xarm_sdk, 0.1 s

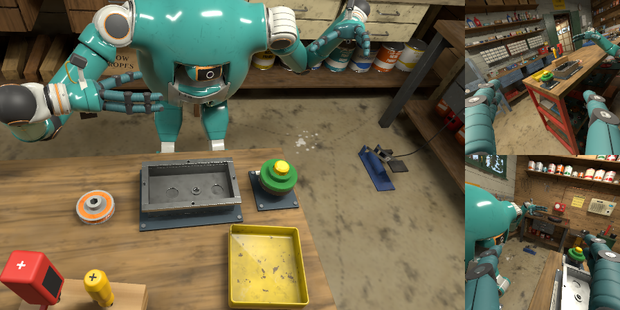R 409 -154 214, -28 96 -7, 92 29 26, 126, tips 0 -75 146, 12 74 147, -12 74 147. L 218 376 197, 81 -58 -7, -57 -74 -37, 126, tips 0 75 145, 12 -74 147, -12 -74 147. Base. Camera 964 -120 665, -62 20 -76, 17 98 13
right.set_servo_cartesian([408.5, -153.7, 213.7, 104.9, -74.2, -178.1])
right.set_gripper_position(850)
right.move_thumb(0.0, -74.9, 145.6)
right.move_index(11.5, 73.6, 146.7)
right.move_middle(-11.5, 73.6, 146.7)
left.set_servo_cartesian([217.8, 376.3, 197.0, -100.8, -67.9, -115.9])
left.set_gripper_position(850)
left.move_thumb(0.0, 75.2, 145.4)
left.move_index(11.5, -74.1, 146.5)
left.move_middle(-11.5, -74.1, 146.5)
base.move(0.0, 0.0, 0.0)

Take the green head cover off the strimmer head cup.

right.set_servo_cartesian([407.2, -154.7, 214.1, 104.7, -74.1, -177.9])
left.set_servo_cartesian([216.5, 375.2, 197.6, -100.6, -67.8, -116.1])
base.move(6.2, 8.1, 0.0)
